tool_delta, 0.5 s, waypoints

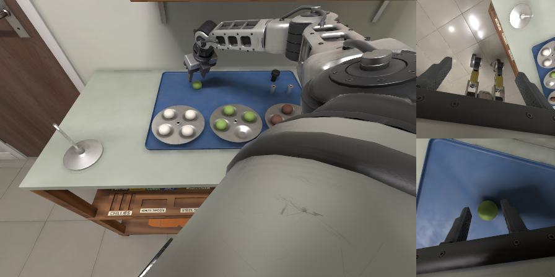R -47 420 650, -21 90 37, 87 0 50, 52. L -395 47 106, 0 100 0, 63 0 78, 110. Base. Head -51 52. Camera 480, 0 79 62, 100 0 0

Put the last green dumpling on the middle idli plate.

R486500527500499500492 L500500500 B500500500 E499500
